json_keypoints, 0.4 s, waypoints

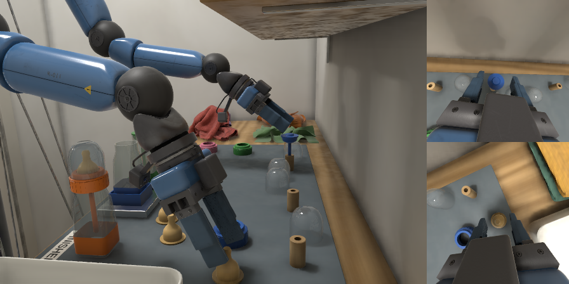R 628 -340 59, 45 -11 -88, -23 -97 0, 52. L 716 120 133, 78 -13 -61, -16 -99 0, 60. Base. Camera 700 -764 306, -18 95 -24, 98 17 -5
{"right": {"points": [573.4, -327.1, 165.5, 636.0, -304.9, 59.3, 619.5, -374.9, 59.3]}, "left": {"points": [622.2, 135.5, 206.7, 709.4, 81.0, 133.0, 721.9, 159.9, 132.8]}, "base": [0.0, 0.0, 0.000]}

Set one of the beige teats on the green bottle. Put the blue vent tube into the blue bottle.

{"right": {"points": [581.1, -328.5, 137.7, 641.1, -316.5, 31.5, 630.1, -365.2, 31.5]}, "left": {"points": [633.1, 134.2, 186.6, 721.7, 89.1, 112.9, 731.2, 149.2, 112.7]}, "base": [0.5, -0.4, 0.000]}
